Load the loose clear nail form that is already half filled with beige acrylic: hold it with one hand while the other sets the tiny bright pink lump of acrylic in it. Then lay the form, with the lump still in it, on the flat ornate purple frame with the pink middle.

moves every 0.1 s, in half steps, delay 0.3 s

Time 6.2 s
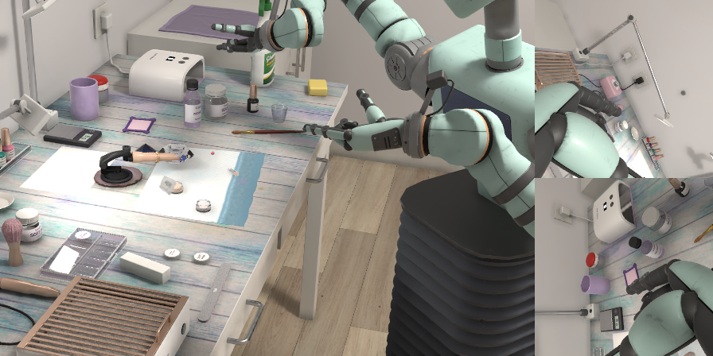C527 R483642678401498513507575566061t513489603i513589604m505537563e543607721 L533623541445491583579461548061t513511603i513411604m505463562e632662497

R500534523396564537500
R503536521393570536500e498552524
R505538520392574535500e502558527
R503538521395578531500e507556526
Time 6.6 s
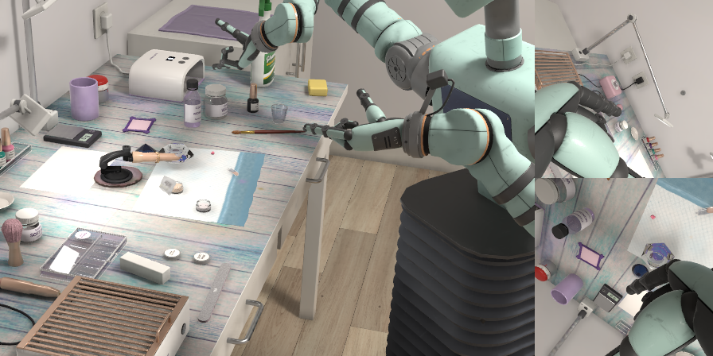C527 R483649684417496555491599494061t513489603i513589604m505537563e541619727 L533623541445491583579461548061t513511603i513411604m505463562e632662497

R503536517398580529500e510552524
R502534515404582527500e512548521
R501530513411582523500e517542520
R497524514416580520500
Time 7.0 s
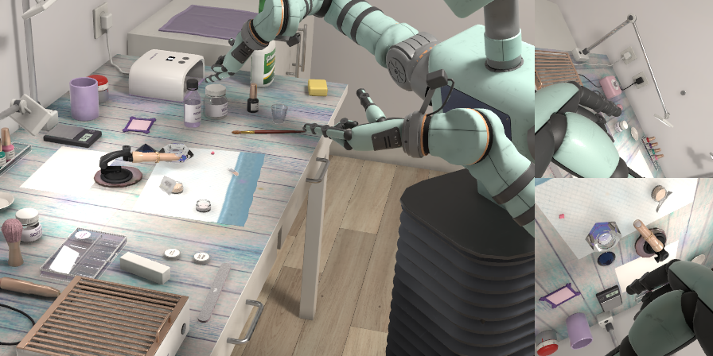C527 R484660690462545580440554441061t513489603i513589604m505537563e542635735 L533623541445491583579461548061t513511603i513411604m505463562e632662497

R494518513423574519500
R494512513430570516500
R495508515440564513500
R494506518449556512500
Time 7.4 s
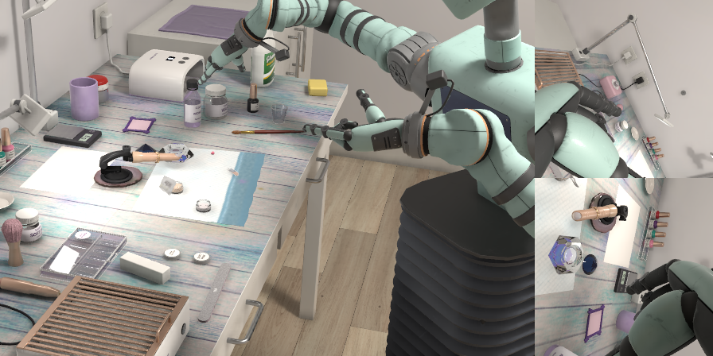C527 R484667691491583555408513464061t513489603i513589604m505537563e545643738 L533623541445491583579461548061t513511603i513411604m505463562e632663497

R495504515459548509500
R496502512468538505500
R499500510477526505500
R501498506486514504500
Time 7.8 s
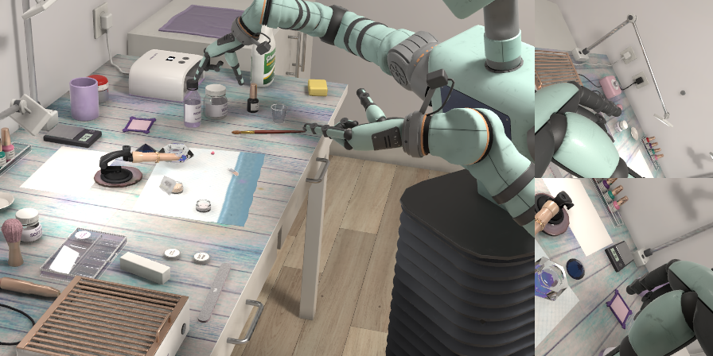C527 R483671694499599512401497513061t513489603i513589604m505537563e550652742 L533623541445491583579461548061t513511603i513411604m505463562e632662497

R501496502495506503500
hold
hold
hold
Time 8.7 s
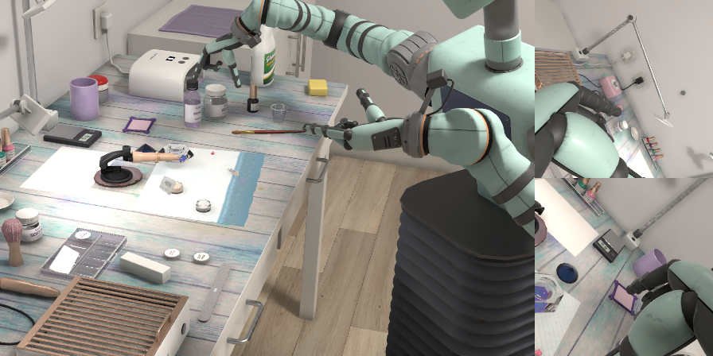C527 R482671695496600501404496527061t513489603i513589604m505537563e552654742 L533623541445491583579461548061t513511603i513411604m505463562e632662497

L503500501498500501500
R503504501t500506501i499495501 L494516506486500504500t500494501i499505501
R503512501t500509500i499490498 L481534511471500506500t500491500i499510498
R503516501t500511495i500488494 L470550516459502506500t500489495i500512494
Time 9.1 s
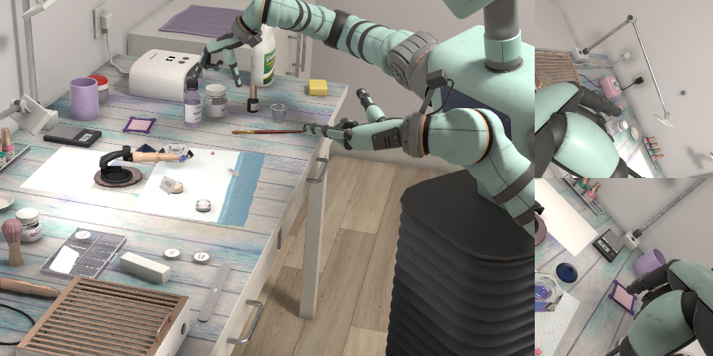C527 R482671695496600501404496527061t513489603i513589604m505537563e552654742 L533623541445491583579461548061t513511603i513411604m505463562e632663497

R502518499t500513489i500487488 L466560521451502508500t500487489i500513488
R502522499t500512487i500489488 L462566523447502509500t500488487i500511488
R504524500t500511490i500490492 L461570524443502506500t500489490i500510492
R503524501t501511495i501490497 L463570527443502506500t501489495i501510497
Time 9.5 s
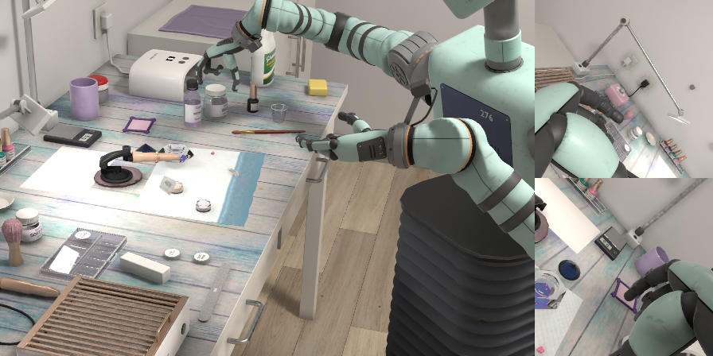C527 R482675695497600501404496527041t513502600i513574599m505537563e553656743 L526635545446513583581481555041t513498600i513426599m505463562e627666499

R503522501t501510498i501490500 L465568531445504505500t501490498i501510500
R503520501t501505499i501495500 L466566532444504504500t501495499i501505500
R503518501t500502500i501495500 L468562531443504502500t500498500i501505500
R504518500 L471558534443504499500
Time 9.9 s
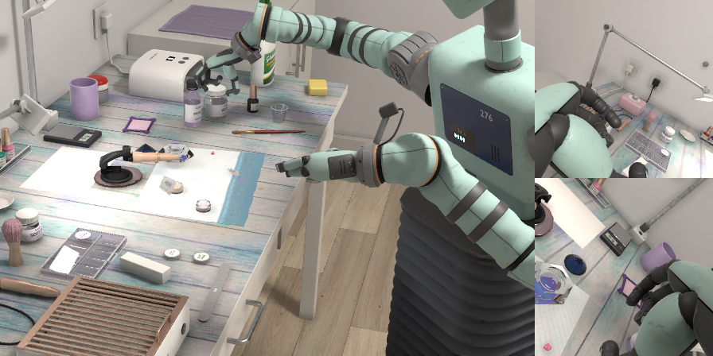C527 R482681695497600501404496527021t514515591i514562592m505537563e554659743 L517653550447544572583510555021t514485591i514438592m505463562e619671503

R503516498 L475554536445504498500
R502512499t500503500i500499500 L482550539444504496500t500497500i500501500
R503510501 L484546540444506496500
R503510501t501504500 L489540539448506494500t501496500
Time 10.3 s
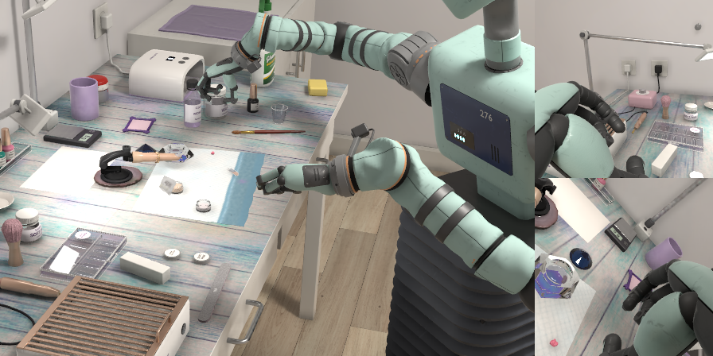C527 R482686695496600501404496527017t514518591i515557592m505537563e555662743 L510668557449571548584532543017t514482591i515443592m505463562e610672507

R504508500t500502499i500496499m500500499 L492532537449506493500t500498499i500504499m500500499
R503502498t500501500i499500500 L496524533455506492500t500499500i499500500m500501500
Rt500503499i500497499 L500518528463506492500t500497499i500503499m500500499
Rt500501500i500502500 L503512524471504494500t500499500i500498500m500500501
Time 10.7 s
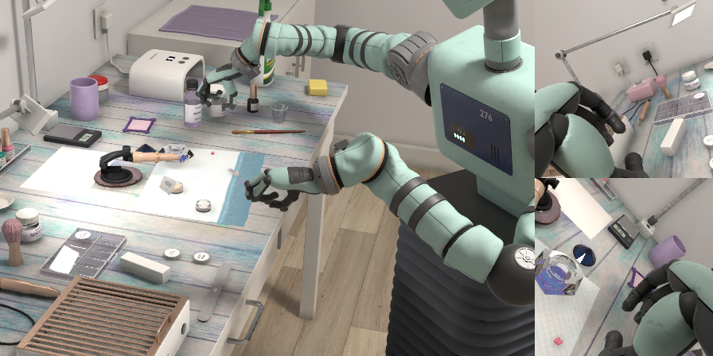C527 R482689695496600501404496527013t514521591i514557592m505537563e555663743 L507677564452585521587542525013t514479591i514443592m505463562e602672512

R503496501m500500501 L501506518478502495500
L502502511
Rt500499500 L504498502497502499500t500501500
hold
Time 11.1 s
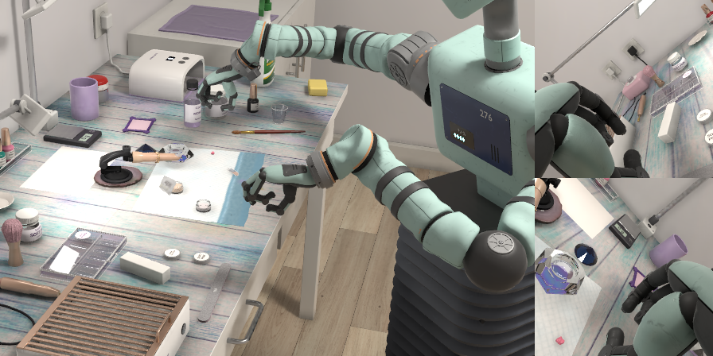C527 R482689695497600501404496527011t514523590i515556591m505537562e555663743 L507682570458590497590543509011t514477590i515444591m505464562e593669518

hold
hold
hold
hold
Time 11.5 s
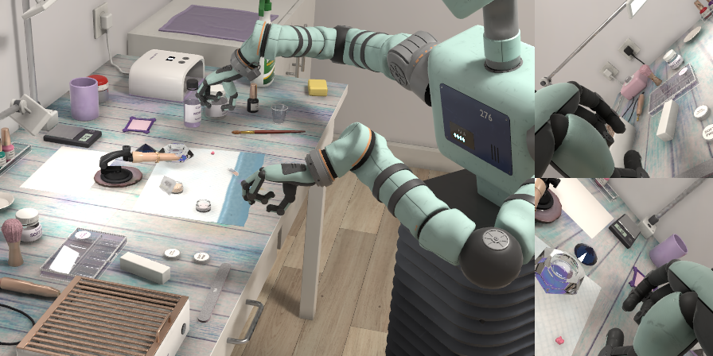C527 R482689695497600501404496527012t514522590i515557591m505537563e555663743 L507682570458591496590542508012t514478590i515443591m505464563e593669518

L504494500
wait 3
R502502499 L502504499e501524509
R502520499502500499500e497490502 L502522499502500499500e496574521
R502538499e496494505 L502542499e490616530
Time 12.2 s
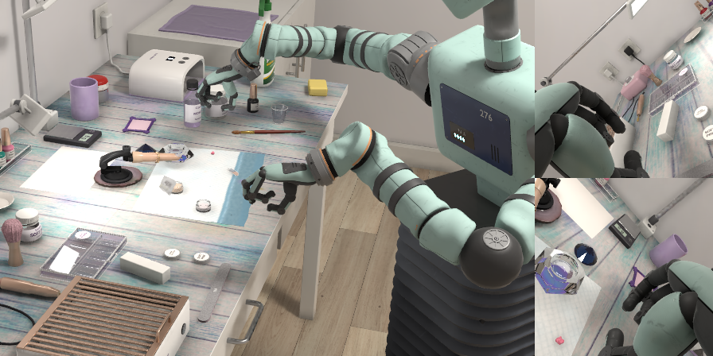C527 R482689695497600501404496527012t514522590i515557591m505537563e555663743 L507682570458591496590542508012t514478590i515443591m505464563e593669518

R501544497e497516502 L499550498e486630534
R501540497e497528499 L499542498e483624541
R503528501e499530498 L504526500e479612546
R507512503498500501500e500520500 L508508502e482588551
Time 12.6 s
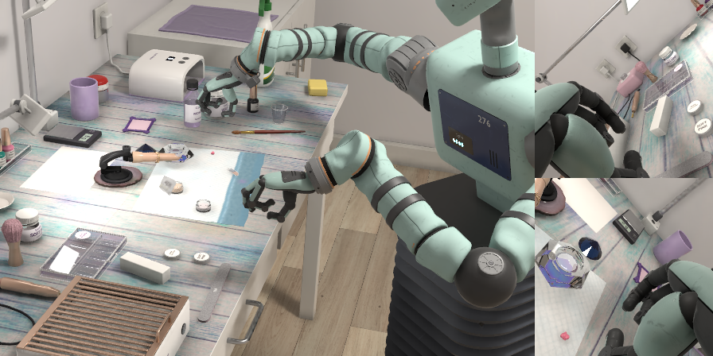C527 R482696695497600502404497527012t514522590i515557591m505537563e556664744 L507689570459591497591541508012t514478590i515443591m505464563e592691523

R505496501 L505494501e490552546
R505490501 Le499516526
L504496500498498501500
hold
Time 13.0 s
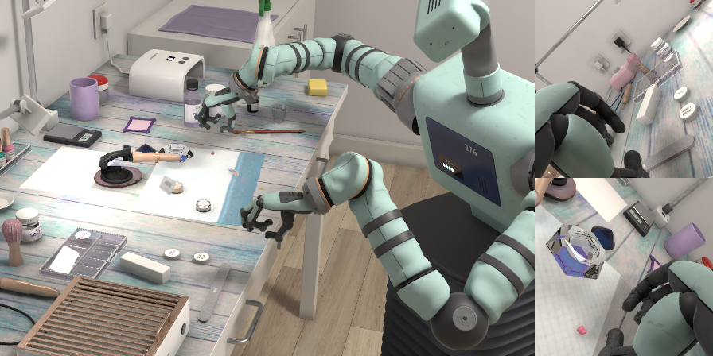C527 R482702695497600501404497527012t514522590i515557591m505537563e556669744 L507695570459591497591541508012t514478590i515443591m505464563e589708531

hold
R497514495
R495530491 L503498501
R496532493
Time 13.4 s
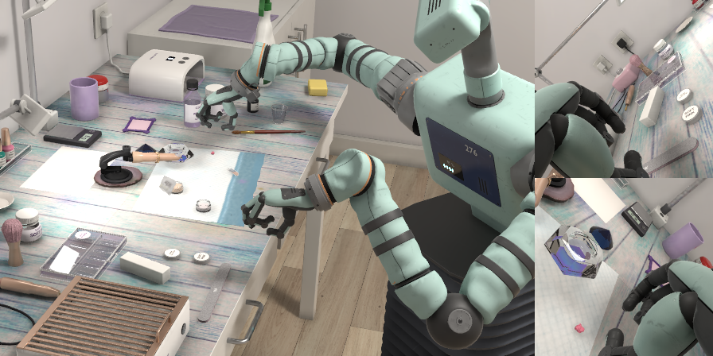C527 R482702695497600501404497527012t514522590i515557591m505537563e557669744 L507694570458591496590542509012t514478590i515443591m505464563e589711535

R497528495
R498522497
R501514497
R502506499
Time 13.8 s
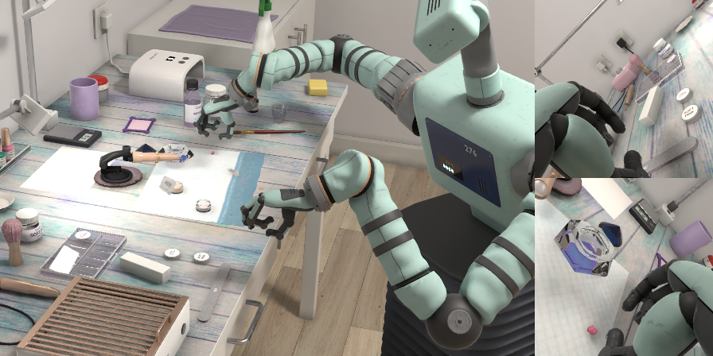C527 R481707694497600501404497527012t514522590i515557591m505537563e555669743 L507694570458591496590542509012t514478590i515443591m505464563e589711535

hold
hold
hold
R504504500t500505500i500495500
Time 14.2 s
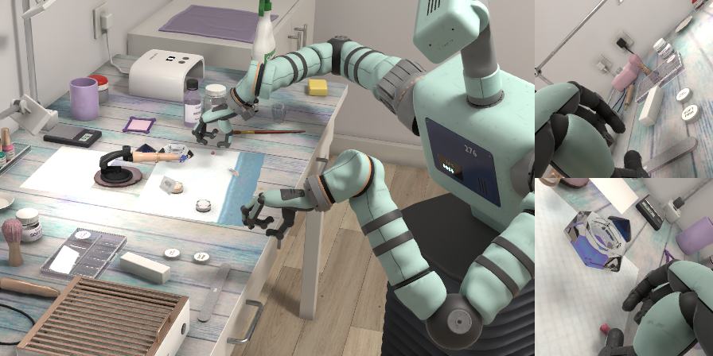C527 R480712694497600501404497527012t514522590i515557591m505537563e555670743 L507694570458591496590542509012t514478590i515443591m505464563e589711535

R503512501
R503512501
R503510501
R503510501t501501499i501496499m500500499
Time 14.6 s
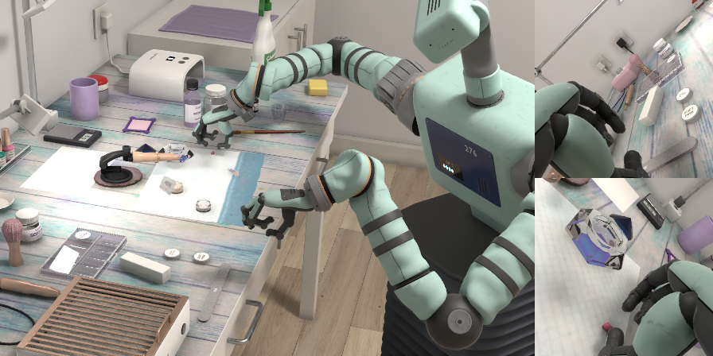C527 R480713694497600501404497527008t514525590i515554591m505537563e555671743 L507694570458591496590542509012t514478590i515443591m505464563e589711535

R503506501t500498500i500499500
R503500501t501501499i501497499
R504498500t501508497i501491496m500500498
Rt500501500i500499500m500500501
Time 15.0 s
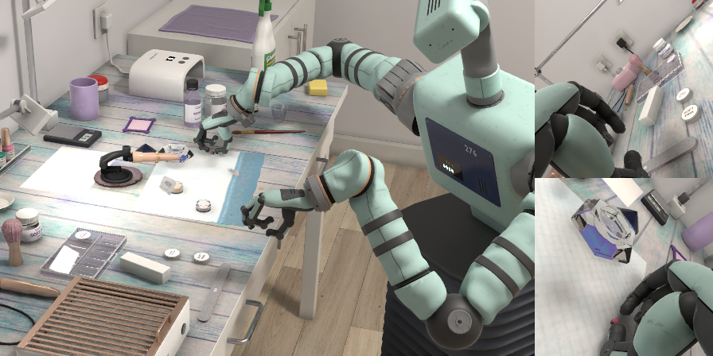C527 R480716694497600501404497527004t515527590i515551591m505537562e555672743 L507694570458591496590542509012t514478590i515443591m505464563e589711535

Rt500499501i500503501m500500501
Ri499506503
hold
hold
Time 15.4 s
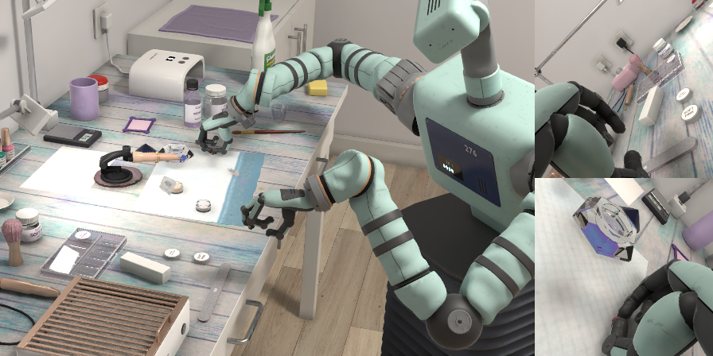C527 R481716694497600501404497527000t515529589i516548590m505537562e555672743 L507694570458591496590542509012t514478590i515443591m505464563e589711535

R500496500
hold
hold
hold
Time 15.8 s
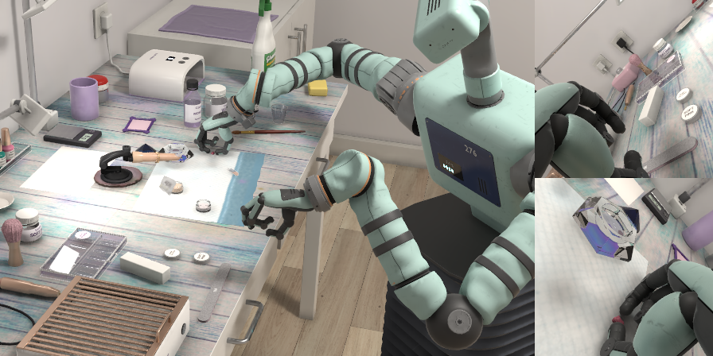C527 R481716694497600501404497527004t515527590i515551592m505537562e555672743 L507694570458591496590542509012t514478590i515443591m505464563e589711535

Rt500506501i501495500
hold
Rt500505500i501495500
Rt500504500i500495500
Rt500499499i500499499
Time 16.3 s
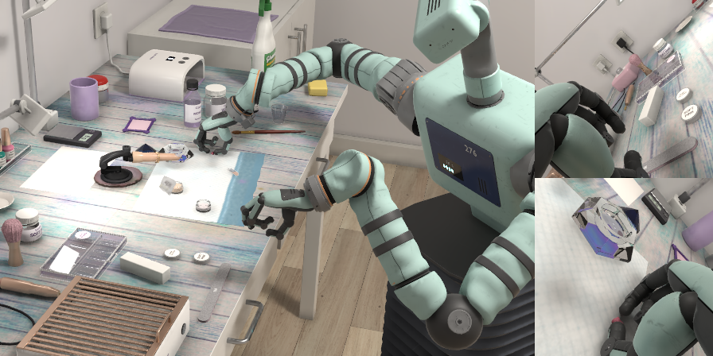C527 R480716694497600501404497527001t515529591i516550592m505537562e555672743 L507694570458591496590542509012t514478590i515443591m505464563e589711535

Rt500501498i500497498m500500498
Rt500502498i500496498m500500497
hold
Rm500500497
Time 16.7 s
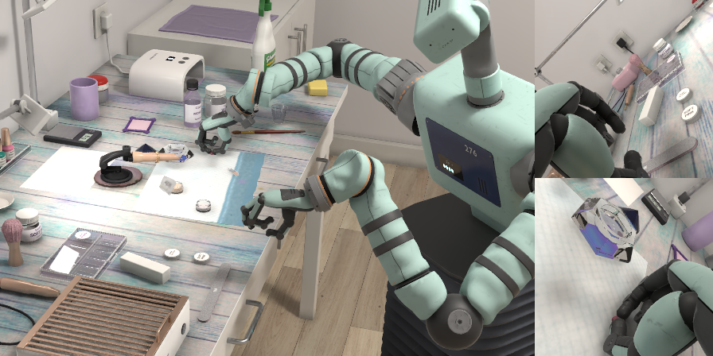C527 R480716694497600501404497527000t515532591i516546592m505537562e555672743 L507694570458591496590542509012t514478590i515443591m505464563e589711535

hold
Rm500500498
hold
R502490499
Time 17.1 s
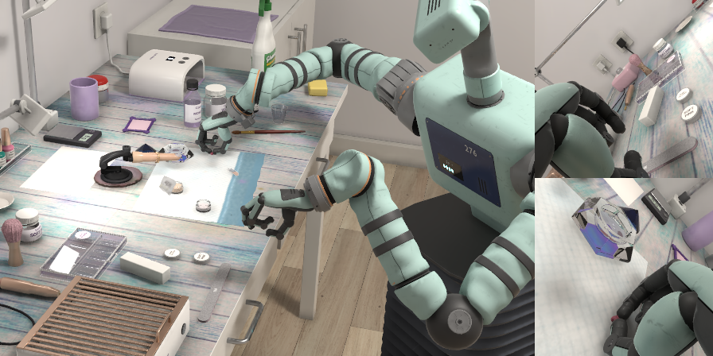C527 R480716694497600501404497527000t514532590i515546592m506537559e555672743 L507694570458591496590542509012t514478590i515443591m505464563e589711535

R503476501
R505460492
R508448479501496502500t500502499i500499499
R511454456501490502500
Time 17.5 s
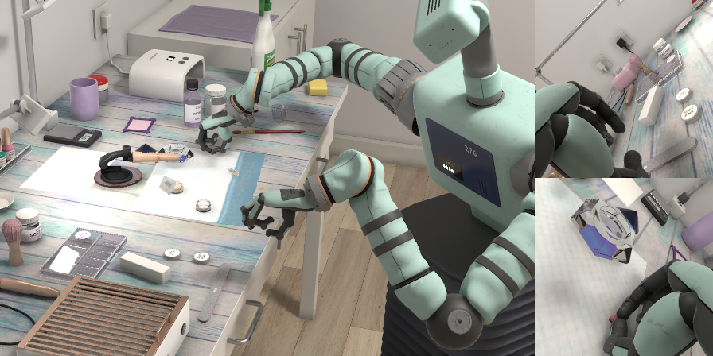C527 R480714694497600501404497527000t514533590i516544591m506537557e555671743 L507694570458591496590542509012t514478590i515443591m505464563e589711535

R512474446500488500500
R506490468500492500500
hold
hold
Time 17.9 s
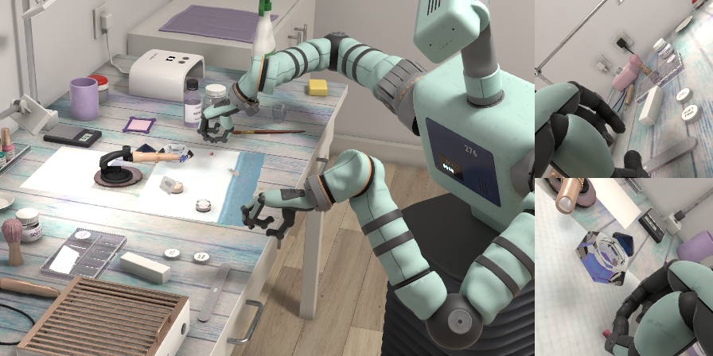C527 R482706687496600501403496522000t514534589i516544591m506537557e552667742 L507694570458591496590542509012t514478590i515443591m505464563e589711535

R499500514500508500500
R496506528500516500500t500499500i500501500
R496510533500518500500t500494501i499506501m500500502
R497510530500516500500t500490501i499511501
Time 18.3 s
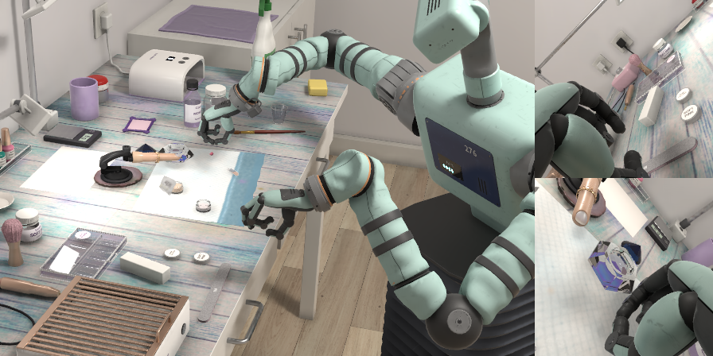C527 R482706685496600501402496521000t514534589i516544591m506537557e550666741 L507694570458591496590542509012t514478590i515443591m505464563e589711535

R497512523500512500500t500489501i499511500
R498512513500508500500t500493501i499508500m500500502
R500506504t500496500m500500503
hold
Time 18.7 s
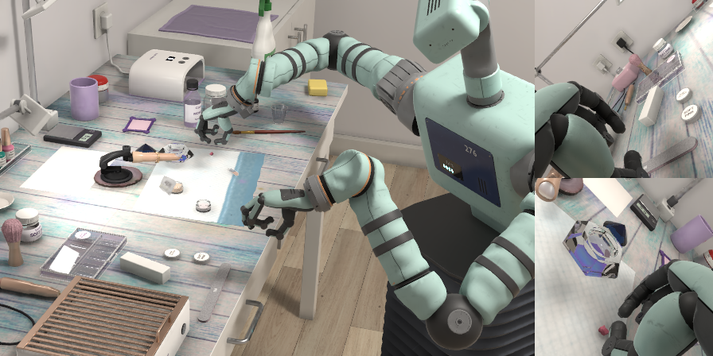C527 R480710692497600501406497534007t514526590i515553592m506537559e552667742 L507694570458591496590542509012t514478590i515443591m505464563e589711535

hold
hold
R503504498t500503500i500497500
R502514499t500505500i500495500
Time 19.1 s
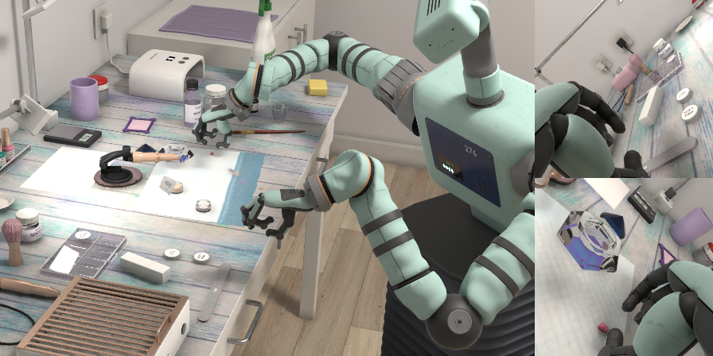C527 R480711693497600501406497535012t514522590i514557592m506537562e552667742 L507694570458591496590542509012t514478590i515443591m505464563e589711535

R502514499
R502512499i500497500
R502510499t500498500
R503508498t500499499i500498499m500500498
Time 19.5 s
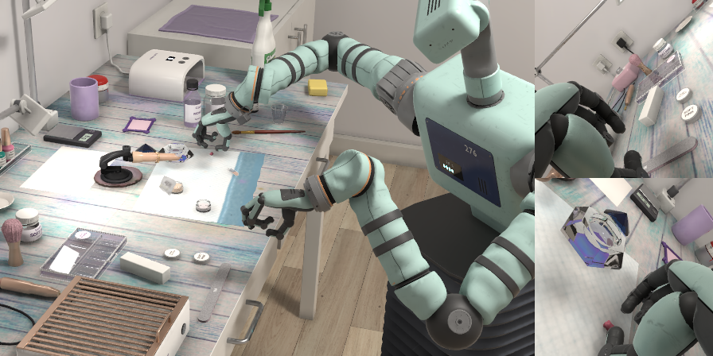C527 R480714693497600501406497535008t514525590i515554592m506537562e552667742 L507694570458591496590542509012t514478590i515443591m505464563e589711535

Rt500501500i500499500m500500501
Rt500501500i500498499m499500500
Ri500501500m500500501
Ri500498500
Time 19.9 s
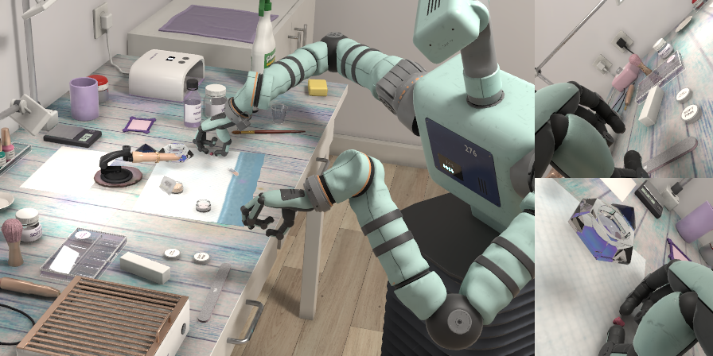C527 R480716693497600501406497535006t514525590i515551591m506537561e552668742 L507694570458591496590542509012t514478590i515443591m505464563e589711535

Rt500502500
Rt500504500i500495500
Rt500505500i500495500
Ri500495500
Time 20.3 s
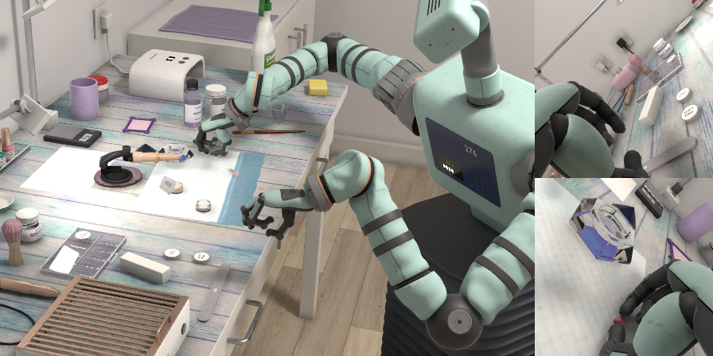C527 R480716693497600501406497535005t514526590i515551591m506537562e552668742 L507694570458591496590542509012t514478590i515443591m505464563e589711535

Rt500503500i500495500
Rt500503500i501495499
Rt501501499i501497499
Rt501502498i501497498m500500498
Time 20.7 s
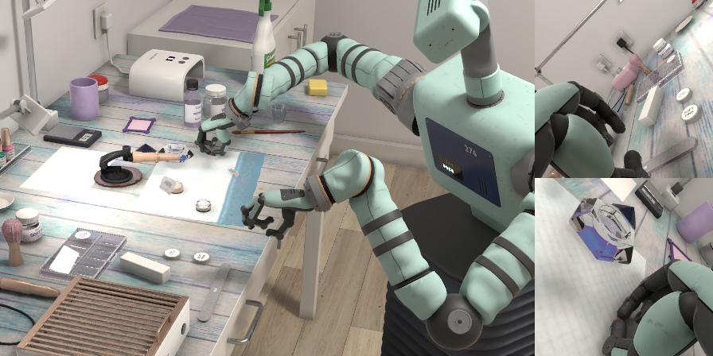C527 R480716693497600501406497535000t514530590i516546592m506537562e552668742 L507694570458591496590542509012t514478590i515443591m505464563e589711535

Rt501503498i501497498m500500497
hold
Rm500500497
hold
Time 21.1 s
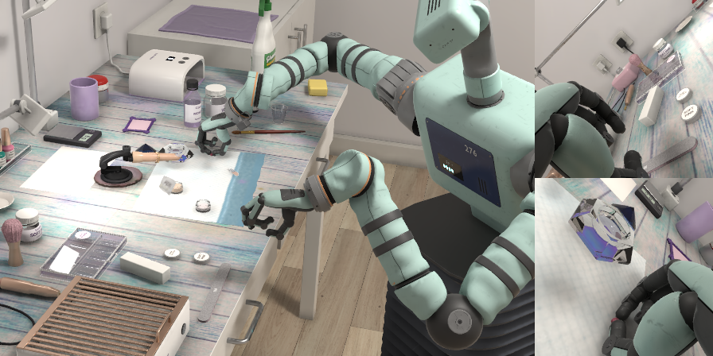C527 R480716693497600501406497535000t515530590i516545592m506537560e552668742 L507694570458591496590542509012t514478590i515443591m505464563e589711535

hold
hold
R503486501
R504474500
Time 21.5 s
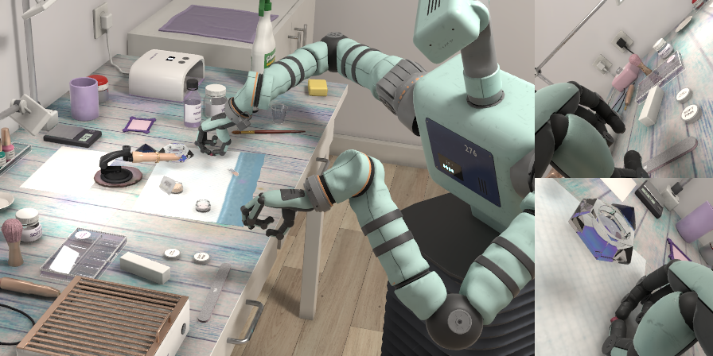C527 R480716693497600501406497535000t515530590i517545592m506537558e552668742 L507694570458591496590542509012t514478590i515443591m505464563e589711535

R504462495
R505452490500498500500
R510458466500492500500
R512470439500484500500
